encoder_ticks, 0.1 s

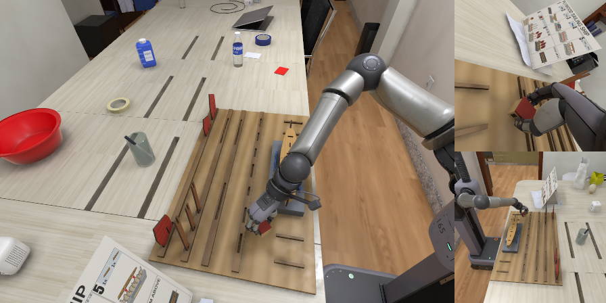R joints 117 37 49 111 -103 -28 39, 495 -22 80, 0 -1 -100, 74 68 0, 28, tips 13 17 104, 20 57 105, 5 58 105, -8 35 48. Torso joints 691. Base. Camera 495 294 711, 17 -66 -73, -98 -20 -5
3380,2473,2600,3313,879,1727,2494,28,13,17,104,20,57,105,5,58,105,-8,35,48,691,0,0,2048

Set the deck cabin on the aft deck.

3444,2514,2594,3360,896,1683,2530,13,13,25,103,20,52,104,5,52,104,-8,35,48,691,0,0,2048
